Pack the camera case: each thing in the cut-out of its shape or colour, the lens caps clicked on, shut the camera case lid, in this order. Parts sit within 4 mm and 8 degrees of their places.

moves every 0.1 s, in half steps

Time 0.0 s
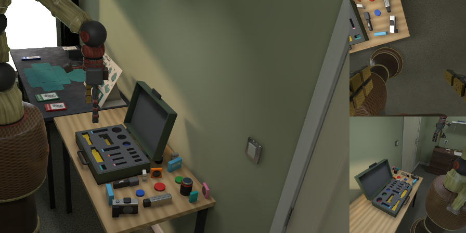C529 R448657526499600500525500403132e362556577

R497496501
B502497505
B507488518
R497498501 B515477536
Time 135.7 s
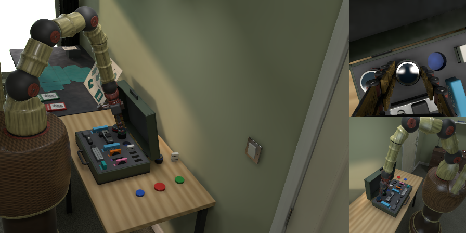C529 R456773690526596506523499403049e415610649

R499506497
R499508497
R499508496
R499506496
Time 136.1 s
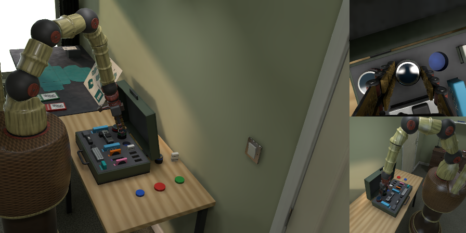C529 R456775691526596506523499403049e415612649

R499506496
R499506497
R499506497
R499506497
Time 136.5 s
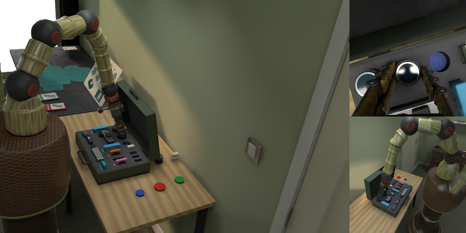C529 R456777691526596506523500403049e415614650

R498506495
R499506496500500500510
hold
R499500497
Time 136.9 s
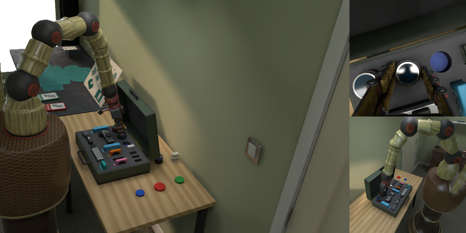C529 R456779691526596505523499403049e416616650

hold
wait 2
R499496496
hold
hold
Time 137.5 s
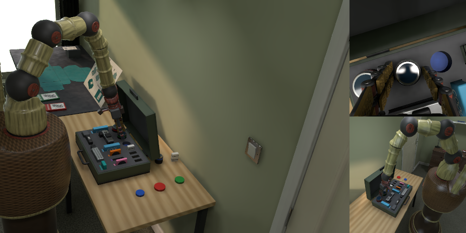C529 R456779691526596505523499403059e416616650

hold
R493476496
R488458492500500500503
R489452483500504500500
R493464464499508502500
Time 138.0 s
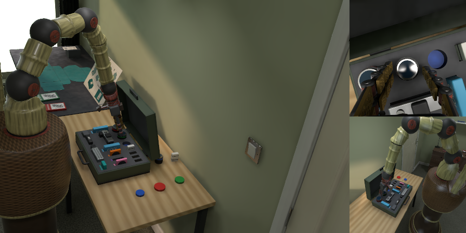C529 R454773689526596505522499402059e414610648

R506478434500516506500
R515490406499524510500
R528496389499530510500
R535494385499534510500
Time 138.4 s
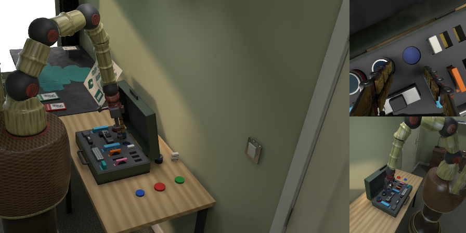C529 R456771676522598502510500401062e419605641

R542494385499536508500
R542494385500538506500
R542494390499540504500
R543492394499542504500
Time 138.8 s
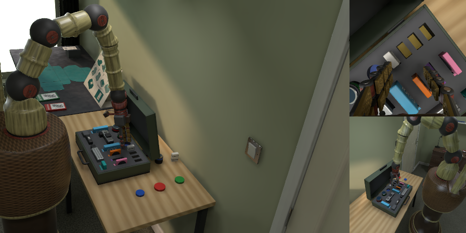C529 R466770651515599497481500402062e429602629

R543492399499542504500
R545494401499540502500
R544494403499540502500
R543492407499540502500
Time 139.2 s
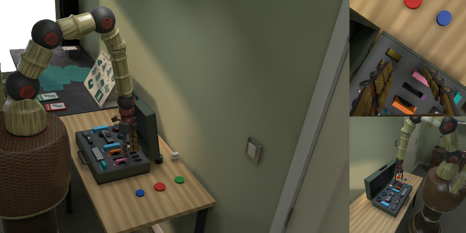C529 R474769631512599494454500411062e438601617

R544492409499542502500
R547492413502542501500
R552492416502540501500
R556492422501540503500
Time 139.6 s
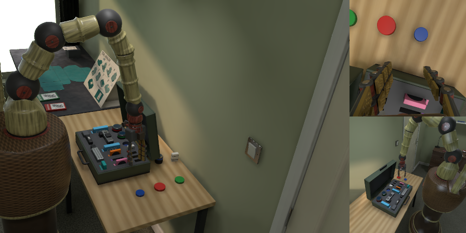C529 R484768613508599492430500429062e447600605

R566490432499540502500
R573490443500540500500
R582490465502540501500
R587490488502540501500
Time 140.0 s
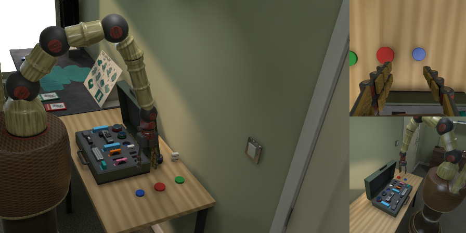C529 R499767601503600492413499451062e454602595

R586490519502540501500
R580492544503540499500
R571492565503540499500
R565492575503540499500
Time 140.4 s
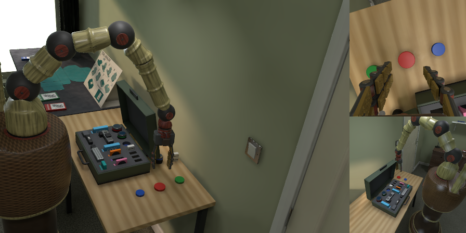C529 R516766608500600493402499478062e459609598

R558494583503540499500
R552500588503540499500
R541504597503540499500
R526510604501540498500
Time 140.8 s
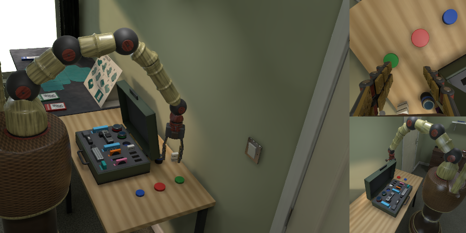C529 R527767626498600494400499507062e463617607

R501516608496540499500
R477520609494540500500
R459524606489538502500
R448528601484534505500
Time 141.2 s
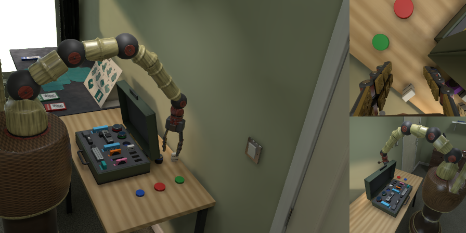C529 R526771645496599491405499531062e461627621

R443534592480530508500
R444536576480526510500
R458536547485518507500
R475532517492510506500
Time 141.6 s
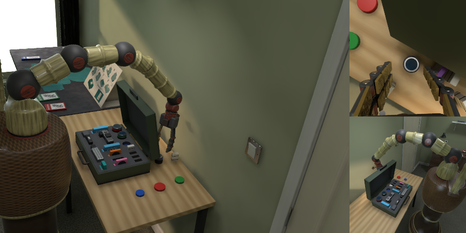C529 R515779664486596477414500551062e458642634

R490518499497504503500
hold
hold
hold
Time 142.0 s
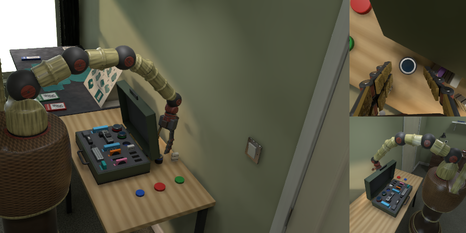C529 R514782664485596475415500552062e458645635

hold
R498512495
R494526492503500499500
R492538487
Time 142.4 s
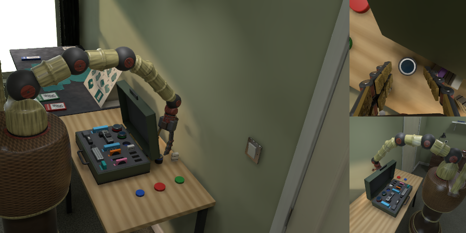C529 R513785664485596476415500552062e459647635

R494536487503502499473
R493530489
R494522492500500500500
R498508495
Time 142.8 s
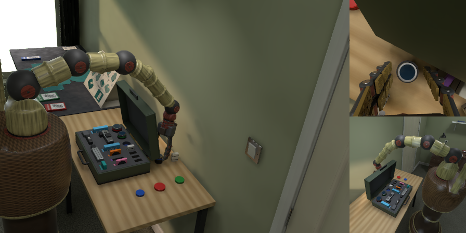C529 R512792662485596477415499553062e459651635

Re509510505
hold
hold
hold
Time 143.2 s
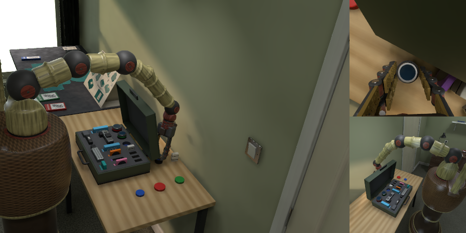C529 R512792662485596476415500553043e460651635

R497498497
R497498497500500500492
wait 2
R506478496
R518458491503498499500
R540442476510490495500
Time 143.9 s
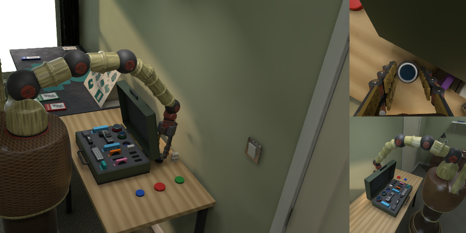C529 R513790662485596476415500553042e460648635

R553442451518480491500
R558446425520472490500
R552450410520466492500
R536460402515464494500
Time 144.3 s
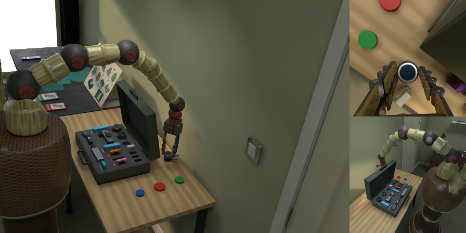C529 R524779649494599488407499536042e463633623

R526464401510462495500
R511468400507460498500
R502468401503460499500
R489472403500460500500
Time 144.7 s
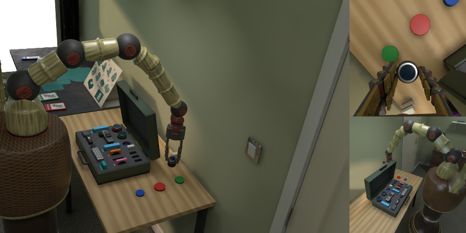C529 R528773629499600494400499509042e464622609

R476474409497460501500
R459478416496458501500
R450482425494458498500
R438486434496460499500
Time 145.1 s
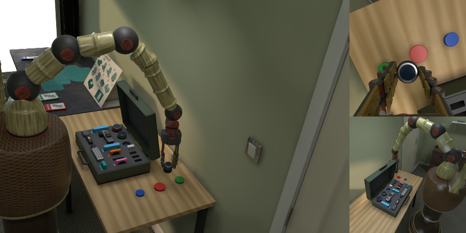C529 R521769611502600492402500480042e462612600

R433486443496460501500
R427488449496460501500
R423490461496460501500
R418490480496460499500
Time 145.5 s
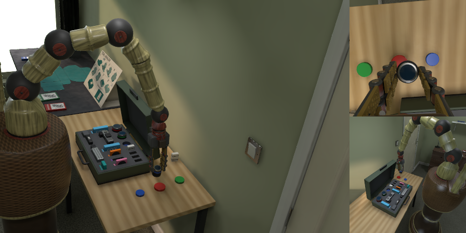C529 R507767601505599491412500453042e457604595

R416488503496460499500
R419488527496460499500
R425490546496460499500
R435490560496460499500
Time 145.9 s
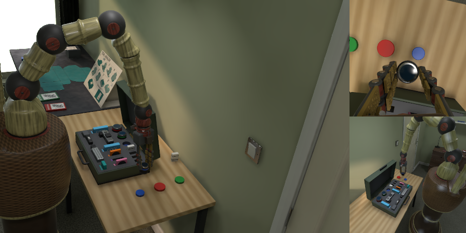C529 R493766603508599491426500433042e449599599

R441490566498458499500
R447490573498458499500
R451492576501460498500
R454492579501460498500
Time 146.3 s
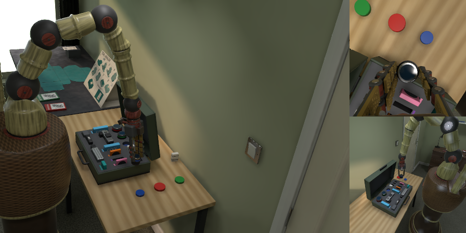C529 R482764618512599491449499414042e440597609

R455492582501460498500
R457492587501460498500
R459494589501460498500
R457494593499460496500
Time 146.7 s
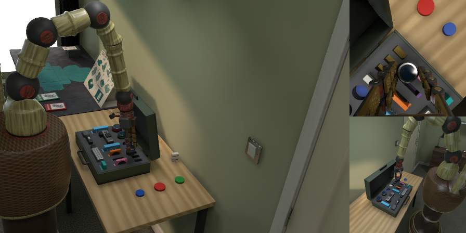C529 R472763637516599495478499402042e431596619

R459496596500460494500
R460498603503460492500
R464504606503460492500
R476518606503464492500
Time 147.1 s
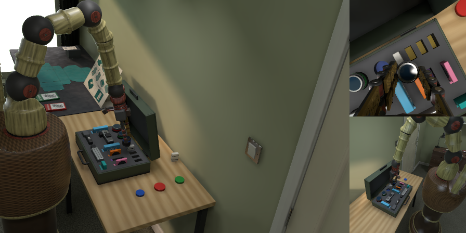C529 R465763659522598500507499400042e421599628

R488532595503470492500
R499540565504480495500
R502538532503490497500
R502524507
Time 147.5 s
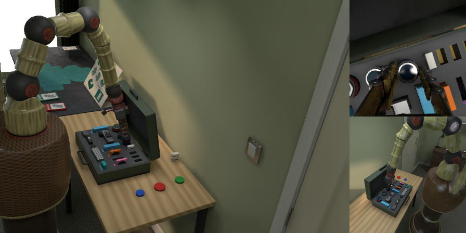C529 R463771674525597504522499402042e419608636

R499506497503500499500
hold
hold
hold
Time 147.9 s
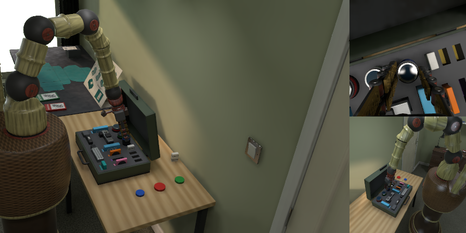C529 R463772674526596505522500402042e418610636

hold
R501498496
hold
R501498496
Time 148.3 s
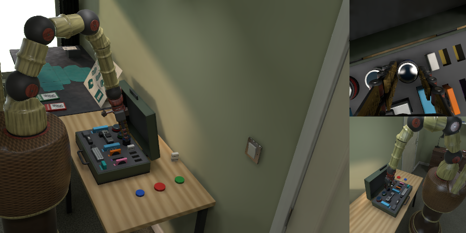C529 R464773674526596505522499402042e418610636

hold
hold
hold
hold
R498500495501498498500
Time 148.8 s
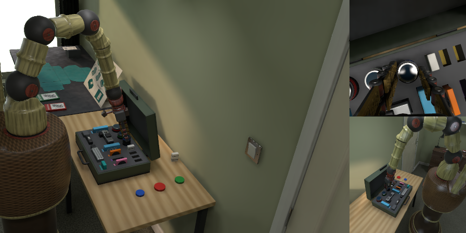C529 R464773674526596505522499402042e419610636

R498504495
R498508495
R499508497
R501508498
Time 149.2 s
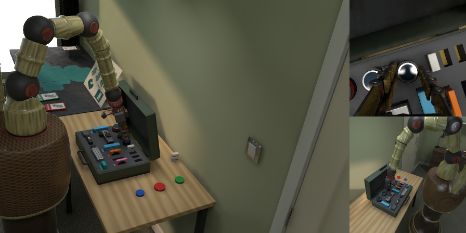C529 R464775674527596506523499403042e418612635

R499508497
R497508497
R498508495
R499508496
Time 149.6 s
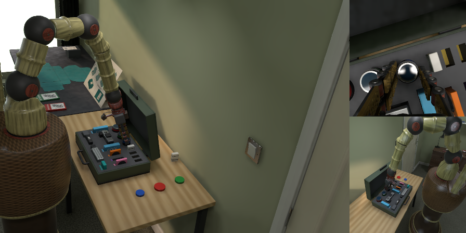C529 R464778674527596506523499403042e418615636

R499508497502500501510
R499506497
hold
hold
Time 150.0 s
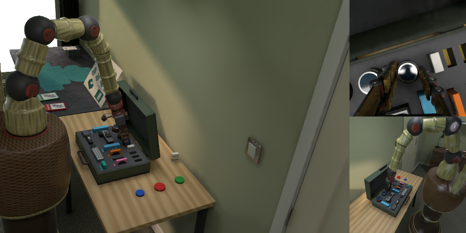C529 R464779674526596506523500403044e419616636

hold
hold
R499498496
hold
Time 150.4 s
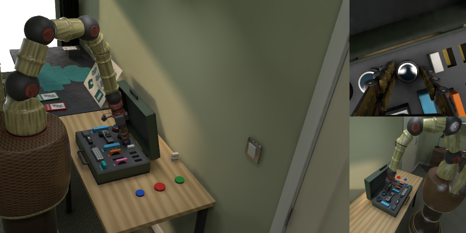C529 R464779674526596506523500403052e419616636

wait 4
R497496497
hold
hold
hold
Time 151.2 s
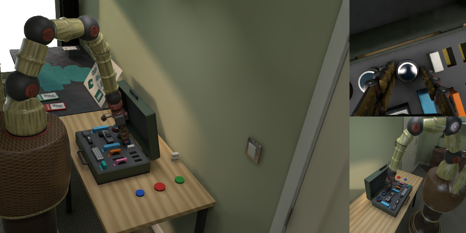C529 R463779674526596506523500403052e418616635

R493476496
R487458495500500500483
R482452504
R477464517500502500500
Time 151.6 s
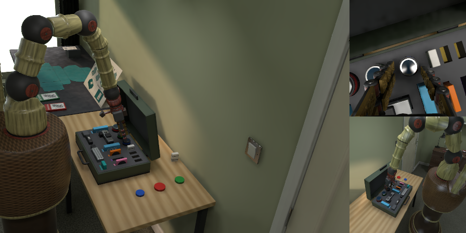C529 R461772674526596506523500403052e416611635

R469474548500512500500
R459484577500524500500
R447492594498532499500
R441496596500536500500
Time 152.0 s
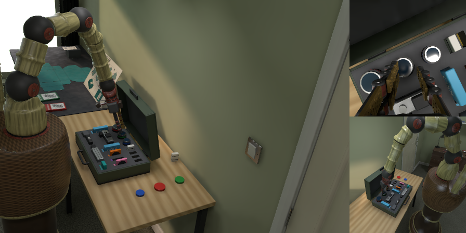C529 R454770688527596502509499400036e410610644

R441498592500538500500
R442498584502540501500
R443498580502540501500
R448500577502540501500
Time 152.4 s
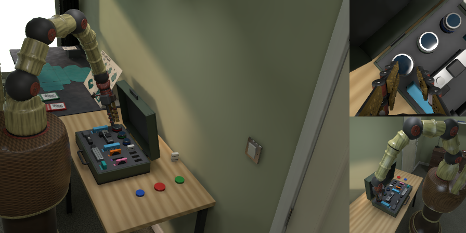C529 R441770709527596493477499403036e401616655

R462500580502540501500
R480496582502540501500
R504490582502538501500
R525486576502538501500
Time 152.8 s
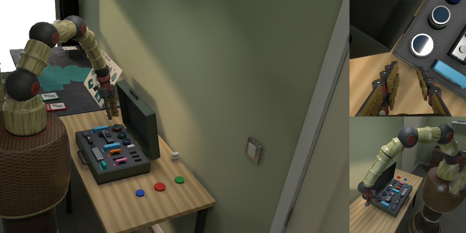C529 R438770726524596486451499413036e398625664

R545484566502540501500
R558482558502540501500
R567482551500540500500
R571480546500540500500
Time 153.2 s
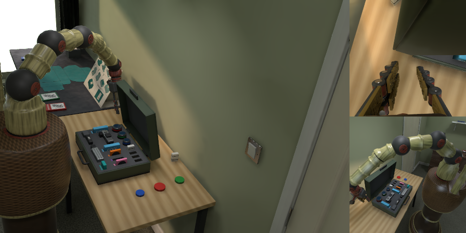C529 R450767738518596479428499430036e405638670

R574482538501540498500
R579486529503538499500
R583492510503538499500
R587498488503540499500
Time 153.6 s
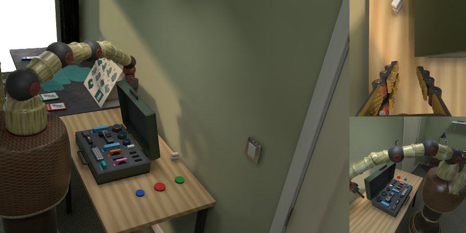C529 R464766744513596475413499450036e415654672

R578508457501540498500
R566516432500540500500
R556520411500540500500
R554522404501538498500
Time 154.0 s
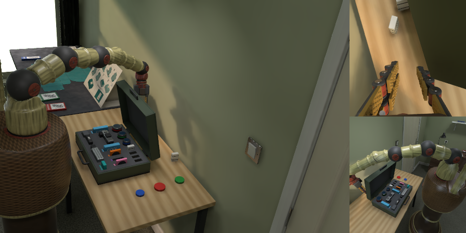C529 R479769733505596472403499477036e425659668

R555524401501536498500
R559524402500534500500
R560524406500528500500
R555526415500518500500
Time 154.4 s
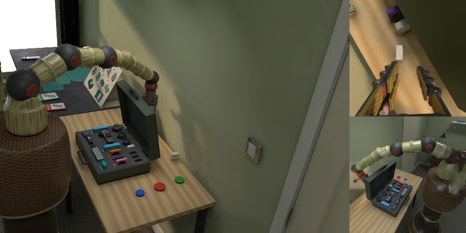C529 R491775713499596472400499500036e435655659

R537526436
R519524462499502497500
R502516482
hold
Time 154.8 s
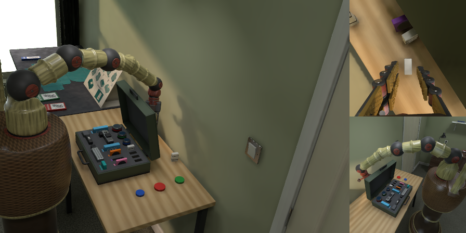C529 R496781705498596472400500504035e439657656

R499496497500500500500
hold
hold
R499514491502504501500
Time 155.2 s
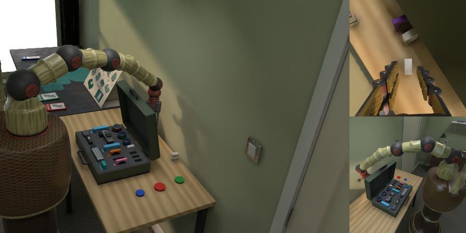C529 R496781705498596471400499504036e439657656

R498534487503508499474
R498544482
R498534487
R499516491
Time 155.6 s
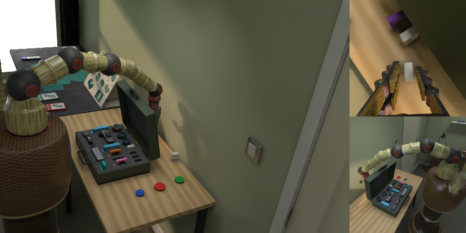C529 R496789702497596472400500508026e440662655

hold
hold
hold
hold
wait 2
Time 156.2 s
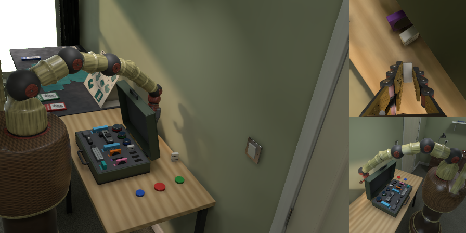C529 R496790702498596472400500508017e440663655

R502480494502498501500
R508466488504494501500
R524458462508486501500
R537464428511478499500
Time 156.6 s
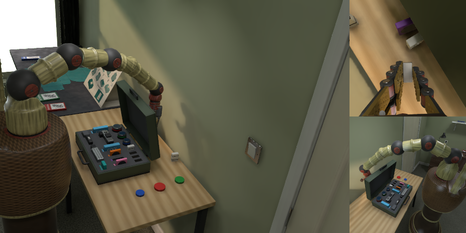C529 R499784698499597476400499501017e441656653

R552468406511472499500
R556468399508466501500
R558470399506464502500
R557468403504462501500
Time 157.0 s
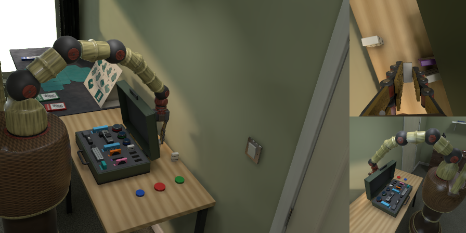C529 R511779678503598483403499477017e447641641

R555468407502460501500
R555470409500460500500
R552470410500460500500
R551470412498460499500
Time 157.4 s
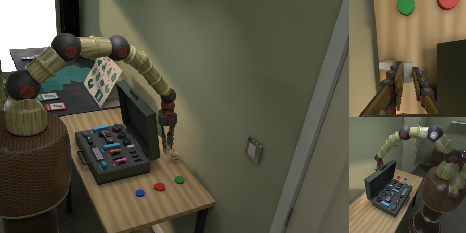C529 R522773660508599485413499451017e452632629

R550470416498460499500
R548472417498460499500
R545472418500460500500
R541472417501460498500
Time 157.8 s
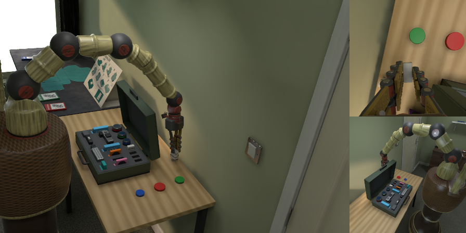C529 R532768644511599488430499428017e456626619

R534472414499460497500
R526472412498460499500
R512472411498460499500
R496474414498460499500
